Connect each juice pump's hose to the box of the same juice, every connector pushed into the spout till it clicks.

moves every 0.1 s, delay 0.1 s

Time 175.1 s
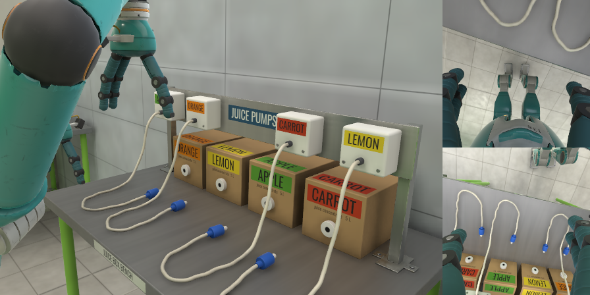C516 R459536426499600500416499554126t500425646i512574647m488574647e453507358 L396588486500600499584500446126t500575645i512426647m488426647e338548531

hold
B502502495
B508509483
B516517467
B523523454
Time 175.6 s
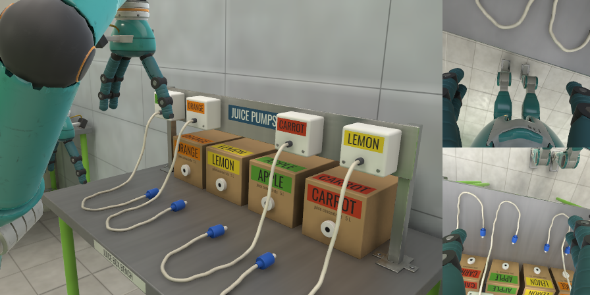C516 R459536424499600501418499558126t500425646i512574647m488574647e449507357 L399588488500600500581500441126t500575645i512426647m488426647e344548536

B527527446
B528528443
B526526446
B521522455
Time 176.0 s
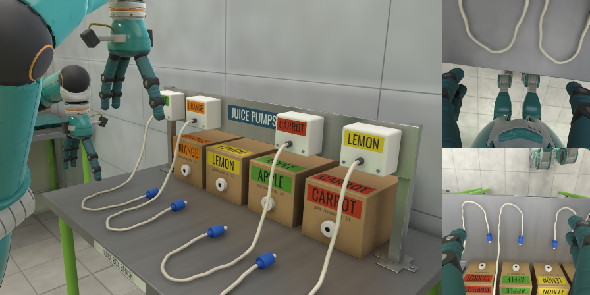C516 R458535424499600500428499569126t500425646i512574647m488574647e439507358 L408588495499600500571500430126t500575645i512426647m488426647e358548549

B515515468
B507507484
hold
hold
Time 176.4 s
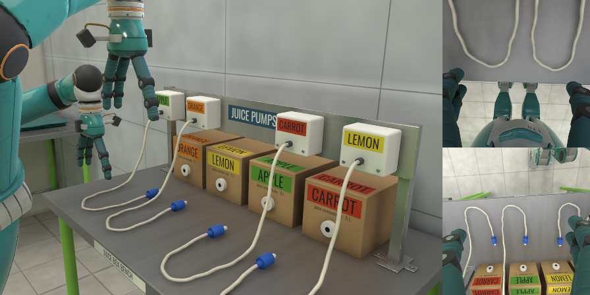C516 R458536423499600500434499575126t500425646i512574647m488574647e432507359 L413588499499600499565500424126t500575645i512426647m488426647e370548557

hold
hold
hold
hold
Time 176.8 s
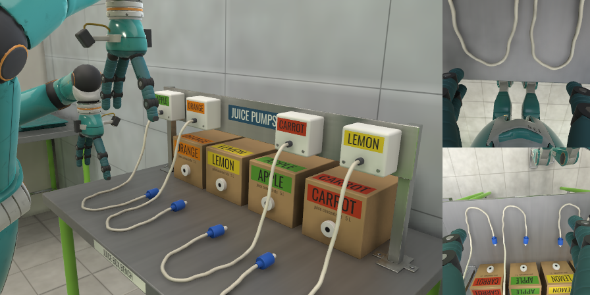C516 R458536422499600500434499575126t500425646i512574647m488574647e432507359 L413588498499600500566500425126t500575645i512426647m488426647e370548557

hold
hold
R500501501501499500500
R499502503503498501500
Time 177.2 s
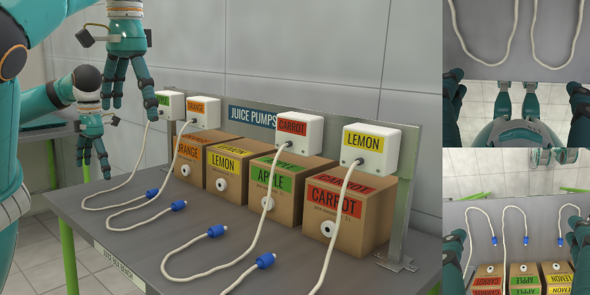C516 R457536422499600501433499575126t500425646i512574647m488574647e432507358 L413588498499600500566500425126t500575645i512426647m488426647e370548557

R498503506505497503500e502502498
R498504509507496504500e501503497
R496504512509495504500e504505495
R495505515512493505500e506508493
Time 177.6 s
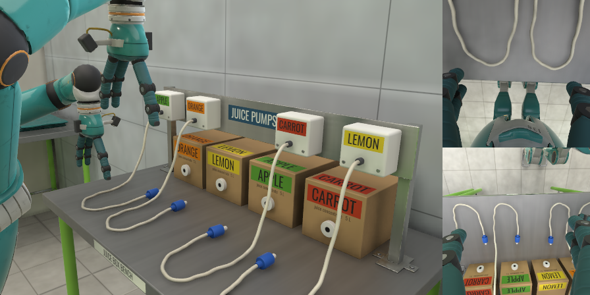C516 R456537426495599509430490571126t500425646i512574647m488574647e433508357 L413588498499600500566500425126t500575645i512426647m488426647e370548557

R494505518514492506500e507509492
R492504521516491507500e508511492
R490501524519491508500e509512491
R488499526521491509500e511515491
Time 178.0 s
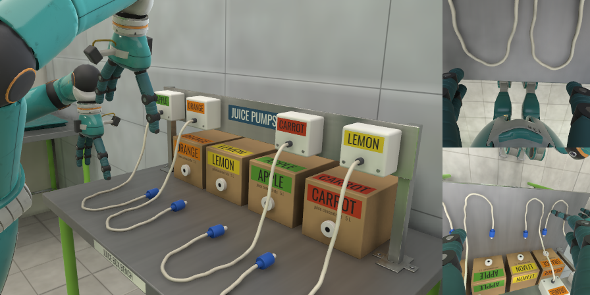C516 R453539435483594530424468557126t500425646i512574647m488574647e436512354 L413588498499600500566500425126t500575645i512426647m488426647e370548557

R487495528523491509500e512516491
R486491529525491510500e513517492
R486487530526492511500e514518492
R486483530528493512500e516520494
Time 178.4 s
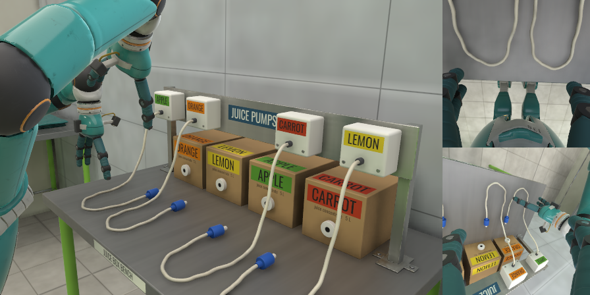C516 R446535448465574557424441529126t500425646i512574647m488574647e441519351 L413588498499600500566500425126t500575645i512426647m488426647e370548557

R487478529528495513500e517521495
R490474528528497514500e518521497
R493472527528499514500e519522499
R497471526527502515500e520522501
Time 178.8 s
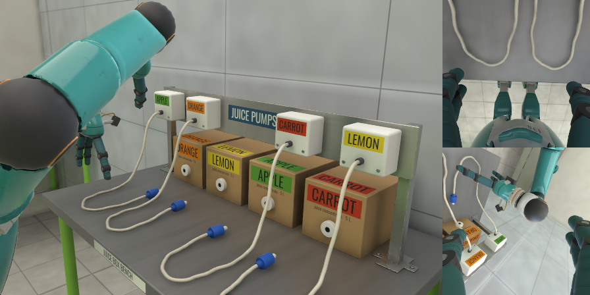C516 R440524462449536578437422495126t500425646i512574647m488574647e448527349 L413588498499600500566500425126t500575645i512426647m488426647e370548557

R501472525524504517500e520521504
R505476524521506517500e520520507
R509482525517509518500e520520510
R511488526513510518500e520518513
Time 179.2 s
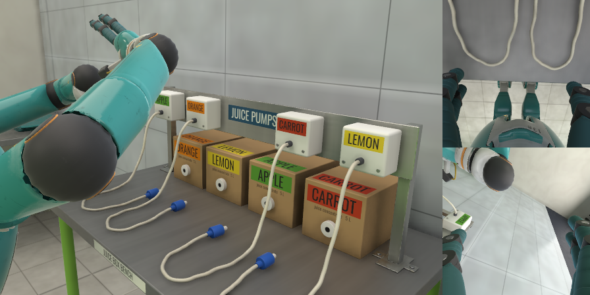C516 R441512473451494587456415470126t500425646i512574647m488574647e457537351 L413588498499600500566500425126t500575645i512426647m488426647e370548557

R512497528508511517500e520516516
R513505529503513515500e519513518
R513511529498514512500e518511520
R516515527495516510500e515508520
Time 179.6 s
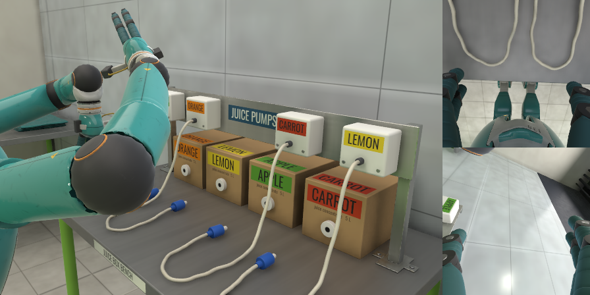C516 R447512487474477594473408470126t500425646i512574647m488574647e468545360 L413588498499600500566500425126t500575645i512426647m488426647e370548557

R518515525493517506500e513504520
R520516521489518502500e510499519
R521516516486518498500e507494517
R520520512483516496500
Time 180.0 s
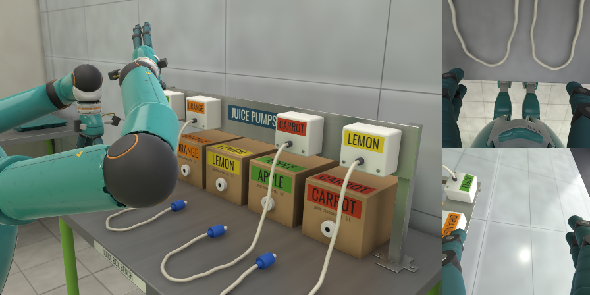C516 R455518496497489599473405488126t500425646i512574647m488574647e472546366 L413588498499600500566500425126t500575645i512426647m488426647e370548557

R515523509481514495500
R510526505478512493500
R505528500476509492500e502487516
R501529495475506491500e500485514
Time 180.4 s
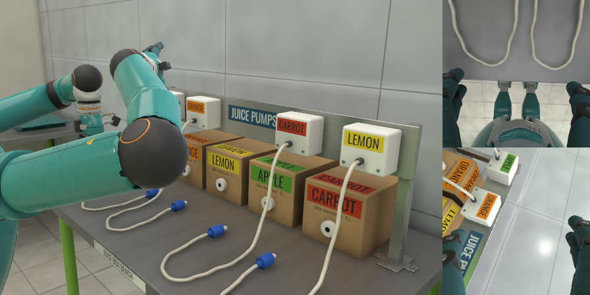C516 R461532500518523596463412528126t500425646i512574647m488574647e475540375 L413588498499600500566500425126t500575645i512426647m488426647e370548557

R498529490474503491500e500487513
R495528487474501491500e499486514
R494525483474500491500e498485513
R493522480474499491500e497485512
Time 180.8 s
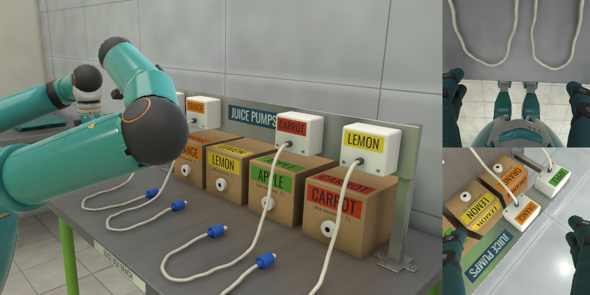C516 R460543495526551582453432557126t500425646i512574647m488574647e474536379 L413588498499600500566500425126t500575645i512426647m488426647e370548557

R493519479475497491500e497486511
R493515478477496492500e497487510
R493512477479496493500e496487509
R494510478480496493500e496488508
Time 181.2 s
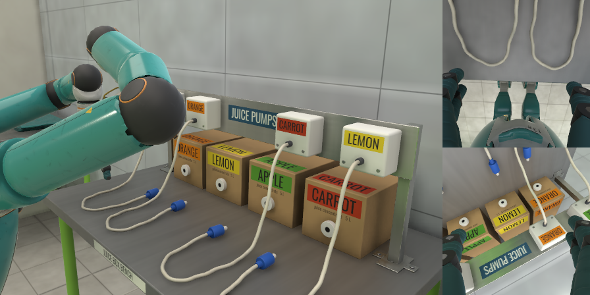C516 R457552483532575558442467575126t500425646i512574647m488574647e473529384 L413588498499600500566500425126t500575645i512426647m488426647e370548557

R495507479482496494500e496490507
R495505481484497495500e496490506
R496503484487497496500e496491505
R497502487489497497500
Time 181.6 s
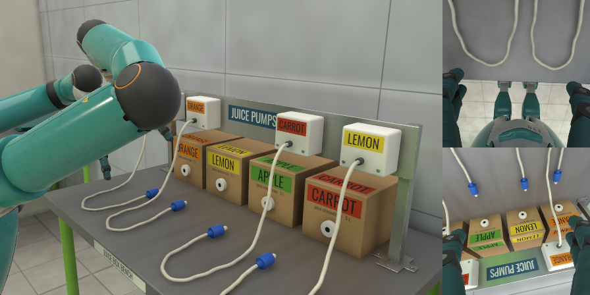C516 R455555474536584540436491576126t500425646i512574647m488574647e471524387 L413588498499600500566500425126t500575645i512426647m488426647e370548557

R498502489491498498500
R498501493494499498500
R499500496
hold
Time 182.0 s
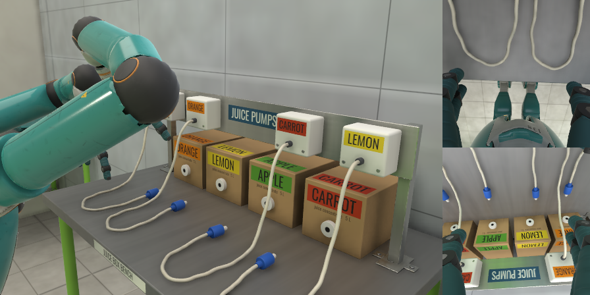C516 R454555470538587533434500575126t500425646i512574647m488574647e471523388 L413588498499600500566500425126t500575645i512426647m488426647e370548557

hold
R500501502t500501500i500499500m500499500 L499500501
R498506507t500509500i500491500m500491500 L491500507e488494506
R496512514500502500500t500512500i500488500m500488500 L482500514e476489511
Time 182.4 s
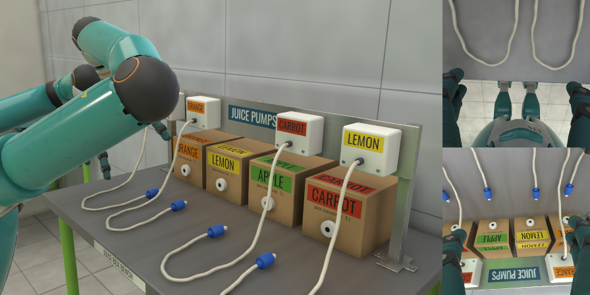C516 R454556471538587533435500576126t500428646i512571647m488571647e471523389 L411588499499600500566500425126t500575645i512426647m488426647e368547558

R494519523501504501500t500511500i500489500m500489500 L472500522e463491517
R492525529501504501500t500508499i500490499m500490499 L465500528e456500520
R492528531501504501500t500506500i500489500m500489500 L462500531e450503519
R492527531502505501500t500506500i500489500m500489500e499500535 L461500531
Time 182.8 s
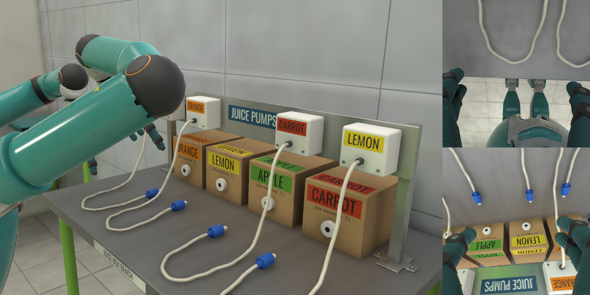C516 R451567483538587532439498579098t500441646i512556647m488556647e472523403 L397588511500600499566500425126t500575645i512426647m488426647e349546566

R492528531502505501500t500506500i500488500m500488500 L461500530
R491527531502504500500t500507500i500489500m500489500 L461499530
R491528531501504500500t500508500i500489500m500489500 L461501530
R492527531501505501500t500509500i500495500m500495500 L462500531501500501500
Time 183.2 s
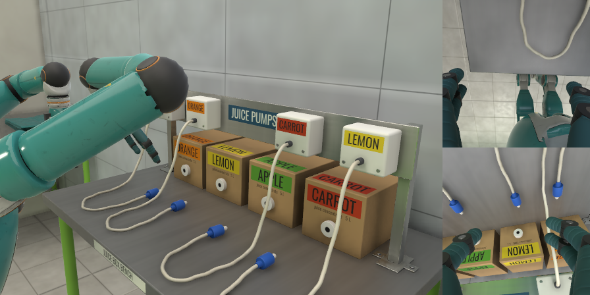C516 R448578495540586531444496583080t500447646i512544647m488544647e472524415 L382588523500600499566499425126t500575645i512426647m488426647e329546570

R492527531502505501500t500509500i500495500m500495500 L461500531
R492527531502504501500t500509500 L462500529
R492527530502504501500t500499500i500499500m500499500 L466499526500500501500
R492526530502504501500t500507499i500491499m500491499e489510531 L472499522
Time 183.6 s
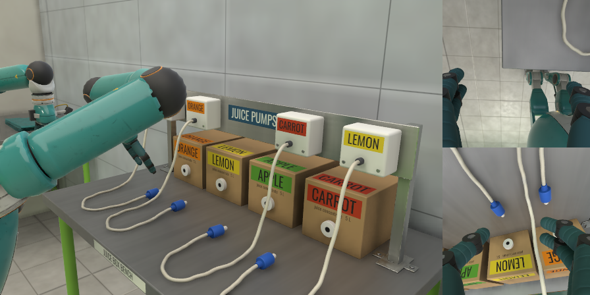C516 R443591511540586530451493587064t500457646i512538647m488538647e469531435 L364588537500600499566500424126t500575645i512426647m488426647e295544563

R493524527501504500500t500503500i500499500m500499500e489510528 L480500516
R494520522501503500500t500505500e491513524 L486500511
R496515516501502501500e494509515 L493500506
R498509511i500501500m500501500e495505510
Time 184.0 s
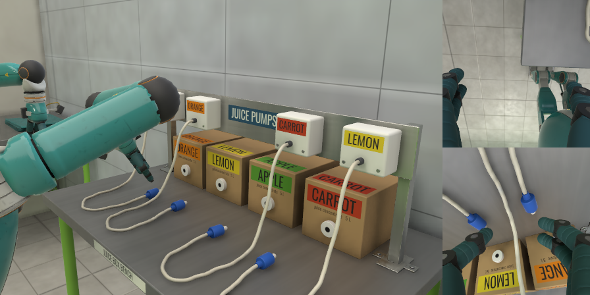C516 R441601521541587529456491589058t500461646i512537647m488537647e465536446 L358588543500600499566500425126t500575645i512426647m488426647e285541556

R498505505501501500500
hold
hold
hold
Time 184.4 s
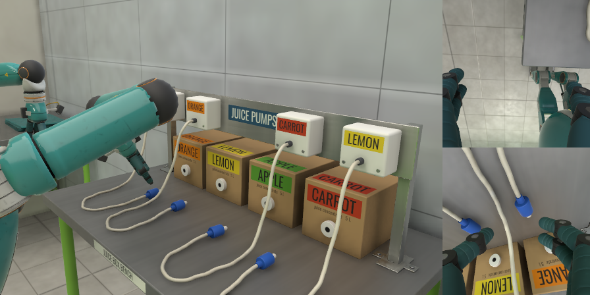C516 R440602522541586529457491590058t500462646i512537647m488537647e464537447 L358588543500600499566500425126t500575645i512426647m488426647e285541556

R500504501500496500500t500504500i500496500m500496500
R500509503500492500500t500505500i500495500m500495500
R500515504500488500500t500505500i500495500m500495500
R501518505500484500500t500503499
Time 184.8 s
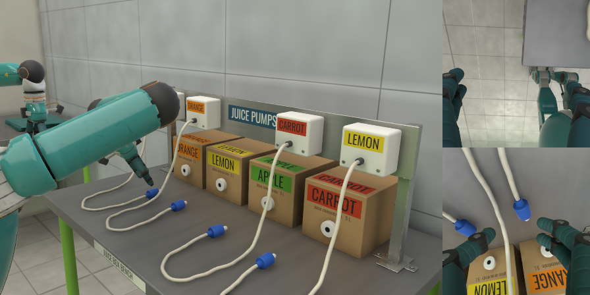C516 R440604523539586532449491586051t500465646i512533647m488533647e465538447 L358588543500600499566500425126t500575645i512426647m488426647e285541556

R502519506500483500500t500514497i500489498m500489498
R504519507501484500500t500506499i500496499m500496499
R504517507501489500500t500514497i500489498m500489498
R504515506500494500500t500494502i500504501m500504501
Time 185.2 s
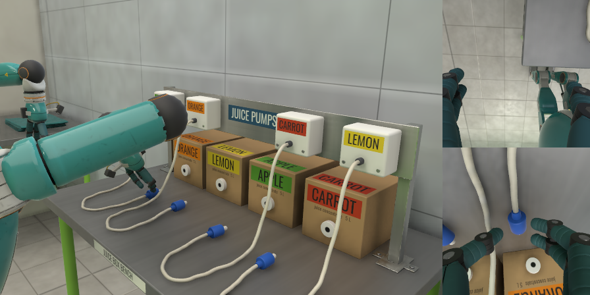C516 R441614526529586541430490570033t500476644i512525646m488525646e470545444 L358588543500600499566500425126t500575645i512426647m488426647e285541557

R504512506t500493502
R504509505500499500500t500491502
R502506503
R501504502i500501500m500501500
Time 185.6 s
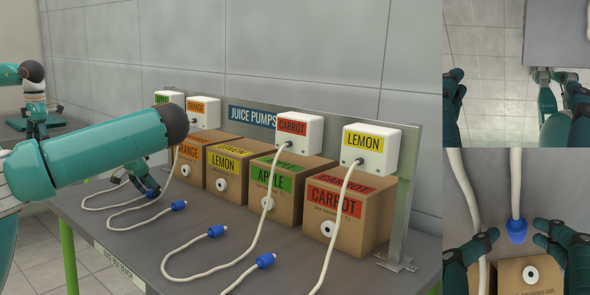C516 R442618528528586542428490568043t500470646i512529647m488529647e470548444 L358588543500600499566500425126t500575645i512426647m488426647e285541556

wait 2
R500500500
hold
Rt500505500i500496500m500496500
Rt500512500i500488500m500488500
Rt500512500i500488500m500488500
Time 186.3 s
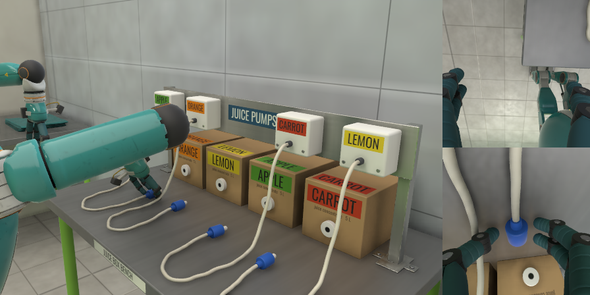C516 R442618529528586542428490568040t500471646i512528647m488528647e470549445 L358588543500600499566500425126t500575645i512426647m488426647e285541557

Rt500511500i500488500m500488500
Rt500508497i500494498m500494498
Rt500520491i500486494m500486494
Rt500530483i500477489m500477489
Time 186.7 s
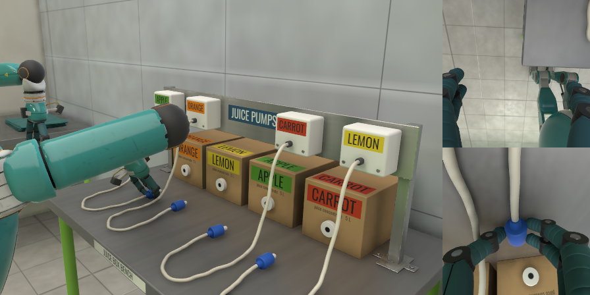C516 R442618529528586542428490568022t500480646i512520647m488519647e470549445 L358588543500600499566500425126t500575645i512426647m488426647e285541557

Rt500531483i500475489m500476489
R499499501t500531483i500474489m500475489
R496496505
R491493511e491494511
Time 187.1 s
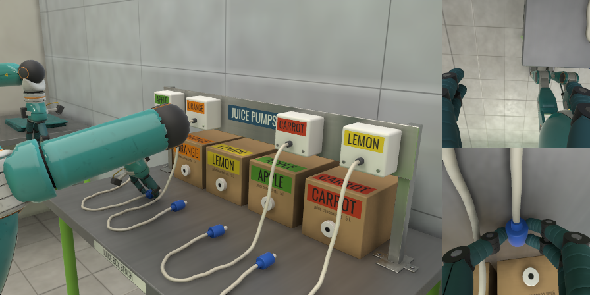C516 R442618529528586542428490569020t500482645i512519646m488519646e469548446 L358588543500600499566500425126t500575645i512426647m488426647e285541557

R484492519e484494520
R480494525
R479499526
R480504524
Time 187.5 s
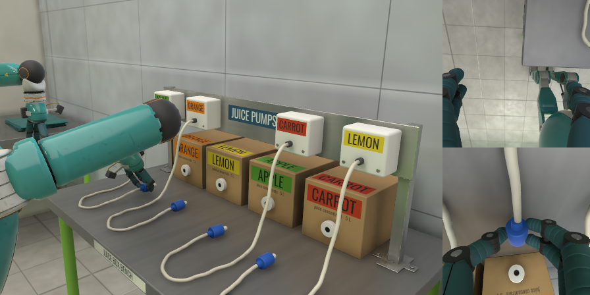C516 R435616538528586542428490569020t500482645i512519646m488519646e462548455 L358588543500600499566500425126t500575645i512426647m488426647e285541557

R485507518501499499500
R490507511
R495504505500500500500
hold
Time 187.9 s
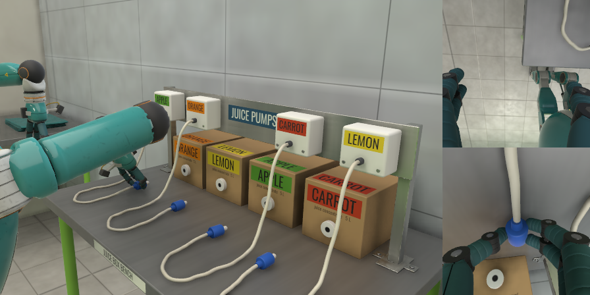C516 R429618545529586542427491568020t500482645i512519646m488519646e457550461 L358588543500600499566500425126t500575645i512426647m488426647e285541557

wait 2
Rt500516493i500486495m500487495
R500499500t500501500i500499500m500499500
Rt500499500i500501500m500501500
R499497499t500498500i500503500m500503500
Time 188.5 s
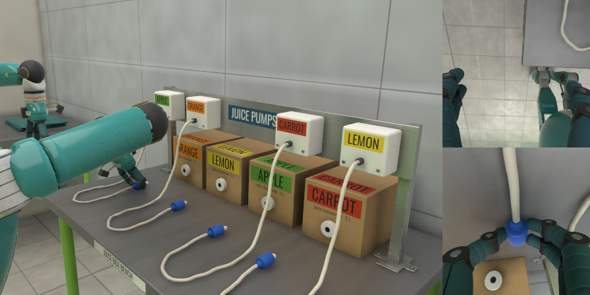C516 R429618545529586542427491568023t500480645i512521647m488520646e457550461 L358588543500600499566500425126t500575645i512426647m488426647e285541557

R497492496t500497500i500503500m500504500
R495484492t500492500i500508500m500508500
R494476486t500484500i500515500m500515500e503481492
R494470480t500486500i500513500e505477487
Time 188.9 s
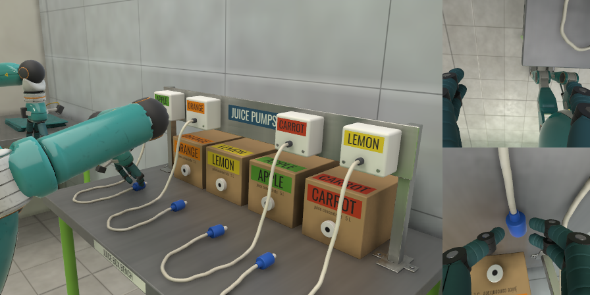C516 R427613542529586542427491568034t500474645i512526647m488526647e457548460 L358588543500600499566500425126t500575645i512426647m488426647e285541557

R502471472500499500500e513479478
R513478466t500496500e521484469
R524487464e525489463
R531498464499499501500
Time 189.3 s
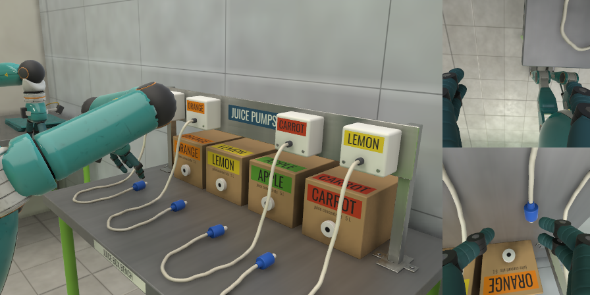C516 R432601527528586543427490567057t500463645i512537647m488536646e466538446 L358588543500600499566500425126t500575645i512426647m488426647e285541556

R534504465
R535505466
R535504466
R534504467500499500500e516502453
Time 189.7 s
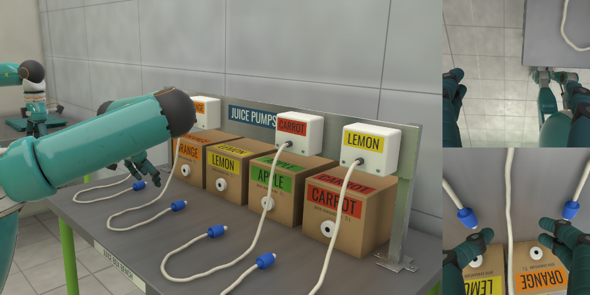C516 R447603512527586543426490567057t500462645i512537647m488537646e476540426 L358588543500600499566500425126t500575645i512426647m488426647e285541556

R530504471e512501456
R526504475e507502465
R519503482
R512501488
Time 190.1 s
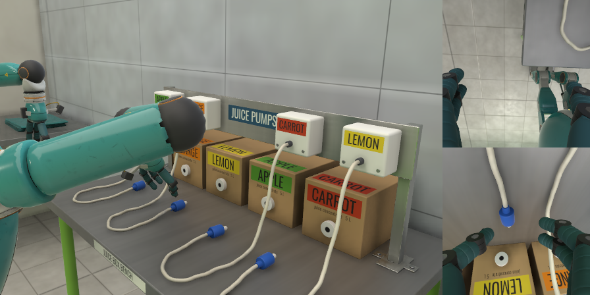C516 R459604501527586544425490566057t500462645i512537647m488537646e479541410 L358588543500600499566500425126t500575645i512426647m488426647e285541556

R506501494
hold
hold
hold
R502507504t500505500i500495500m500495500
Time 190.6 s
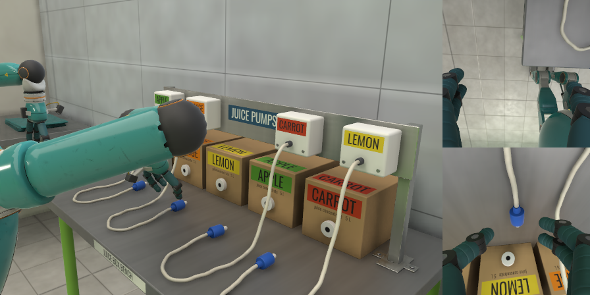C516 R460605499527586543425490566057t500462645i512537647m488537646e480541408 L358588543500600499566500425126t500575645i512426647m488426647e285541557

R504514508
R506520511499500500500t500505500i500495500m500495500
R506522512t500503500
R506520510t500514497i500489498m500490498
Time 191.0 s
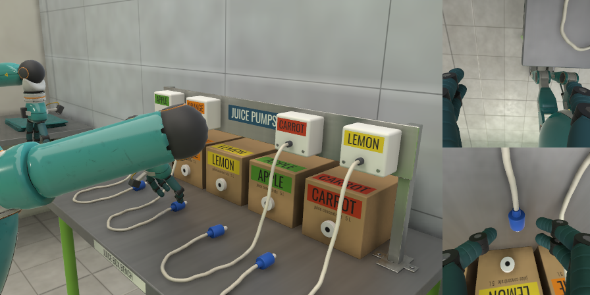C516 R462610502527586543425490566049t500467645i512533647m488532646e480544411 L358588543500600499566500425126t500575645i512426647m488426647e285541557

R505516507t500505499i500496499m500496499
R503511505t500498500i500501500m500500501
R502507504t500494502i500504501
R501504502m500503501
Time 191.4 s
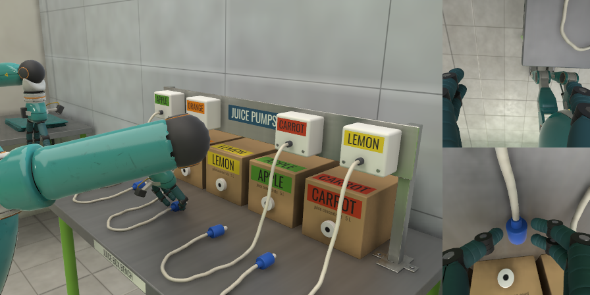C516 R464618506527586543425490566040t500472645i512528646m488528646e481549415 L358588543500600499566500425126t500575645i512426647m488426647e285541557

hold
hold
Rt500505500i500496500m500495500
Rt500513500i500488500m500488500
Ri500488500m500488500
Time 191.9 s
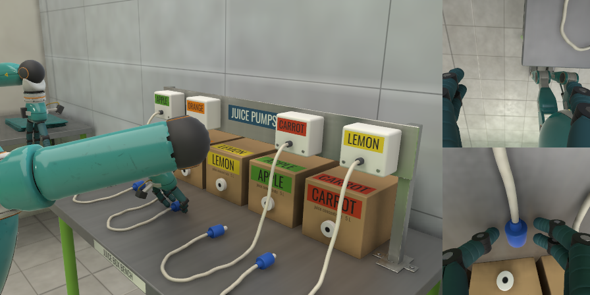C516 R464618506527586543425490566042t500470646i512529647m488529647e481549415 L358588543500600499566500425126t500575645i512426647m488426647e285541557

Ri500488500m500489500
Rt500508497i500494498m500493498
Rt500521490i500486494m500485494
Rt500532482i500478489m500477489
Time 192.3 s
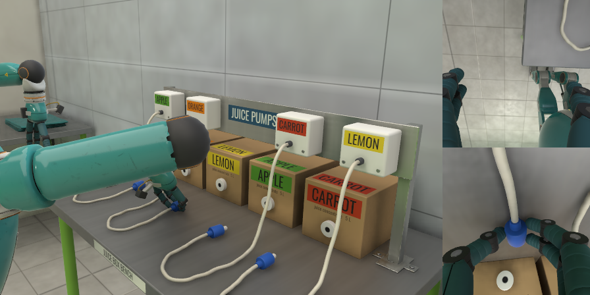C516 R464618506527586543425490566023t500479646i512519647m488519647e481549415 L358588543500600499566500425126t500575645i512426647m488426647e285541557

Rt500532482i500476489m500476489
R500498500i500475489m500474488
R499492499
R496483497
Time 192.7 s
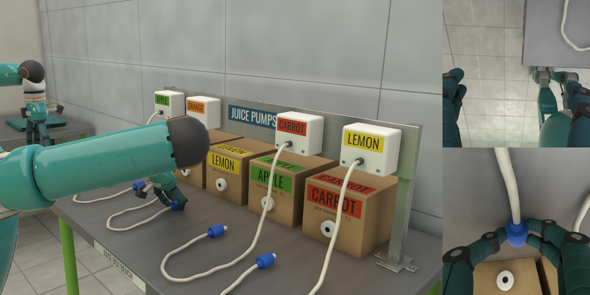C516 R464618506527586543425490566020t500482644i512519646m488519647e481549415 L358588543500600499566500425126t500575645i512426647m488426647e285541557

R493473496e496482496
R489466497499501499500
R482463504499503498500
R475466513499503499500
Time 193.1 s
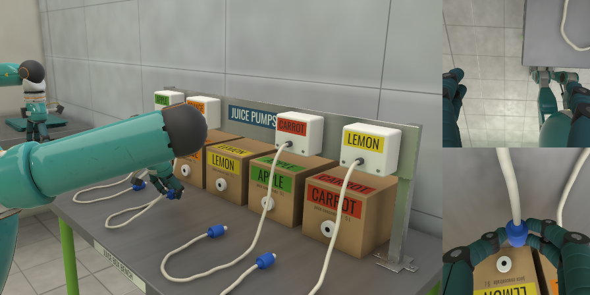C516 R461607505528586542426491566020t500482644i512519646m488519647e479542414 L358588543500600499566500425126t500575645i512426647m488426647e285541557

R471477524498503499500
R468489532498504498500e480488549
R467496536499504498500e476491551
R469499537499504498500
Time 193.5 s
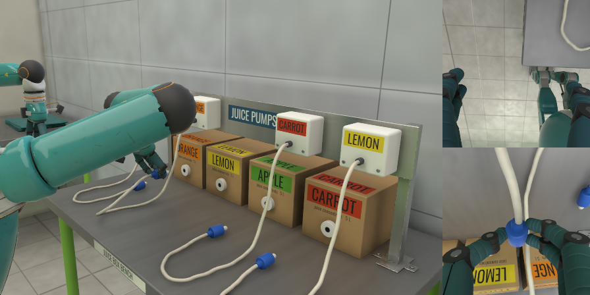C516 R447597516533586538430495571020t500482644i512519646m488519647e470535435 L358588543500600500566500425126t500575645i512426647m488426647e285541557

R474504539499504498500
R482508542500504498500
R498516540500503498500
R513520536499503498500e484514524
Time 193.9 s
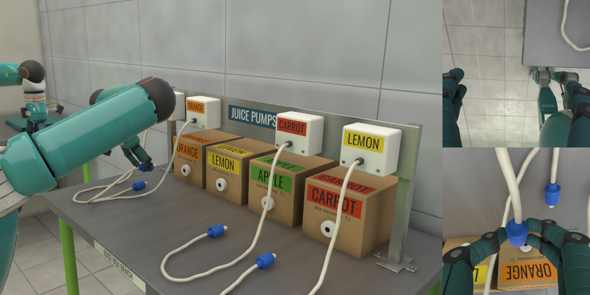C516 R438598532537586535434498575020t500482644i512519646m488519647e461537451 L358588543500600500566500425126t500575645i512426647m488426647e285541557

R521520529
R521518522500501499500
R518515514
R512509509
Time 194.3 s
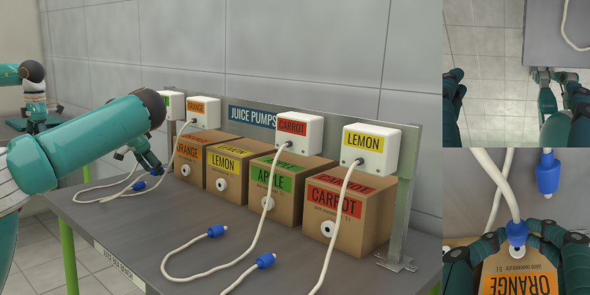C516 R446608546540586532437501577020t500482644i512519646m488519647e456545460 L358588543500600500566500425126t500575645i512426647m488426647e285541557

R506504504
R501501501501500500500
hold
R501500500
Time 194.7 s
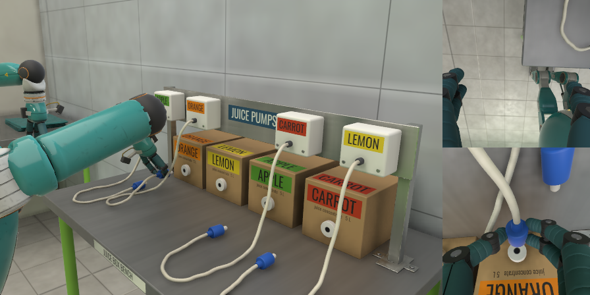C516 R448610547540586533437500577020t500482644i512519646m488519647e456546460 L358588543500600499566500425126t500575645i512426647m488426647e285541557

R502500501
R507501503501498499500
R513502505501496498500
R517502508501495498500
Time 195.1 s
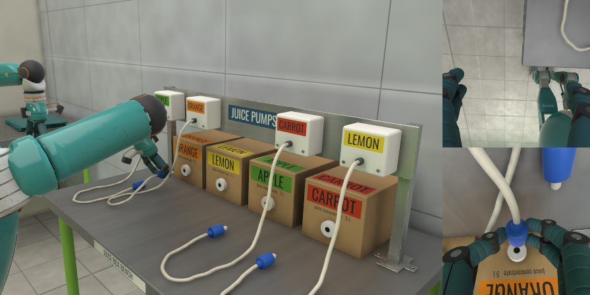C516 R449610548540585534436500577020t500482644i512519646m488519647e457546460 L358588543500600499566500425126t500575645i512426647m488426647e285541557

R517502510502495499500
R513501509501497499500
R509500507
R507500507
